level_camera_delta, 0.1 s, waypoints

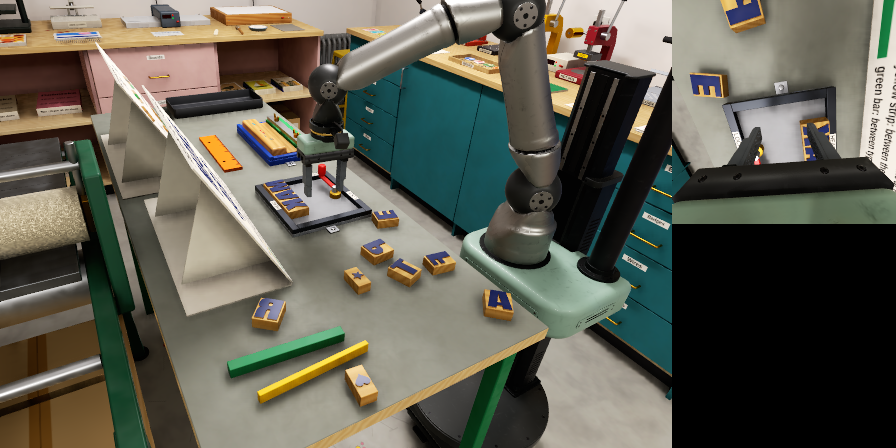R -4 478 887, 0 100 0, -90 0 -43, 64. Base. Camera 556, 3 54 84, 100 -5 0

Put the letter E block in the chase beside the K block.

R581499493500511499500 B500500500
